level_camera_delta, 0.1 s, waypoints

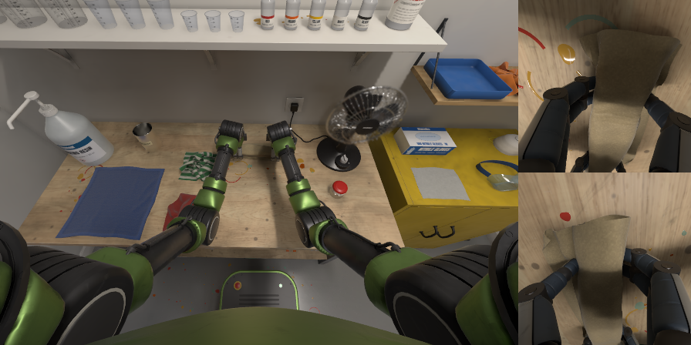R 77 753 571, 0 100 1, -6 1 -100, 44, tips 0 -40 145, 12 22 146, -12 21 146. L -95 756 578, 0 100 0, 6 0 100, 43, tips 0 49 145, 12 -10 147, -12 -12 147. Base. Head 0 58. Camera 1677, 0 85 53, 100 0 0

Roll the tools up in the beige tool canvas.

R499505496497500500485t500507499i500497499m500497499 L501500500500499501485t500488500i500507497m500509497 B500500500 E498500
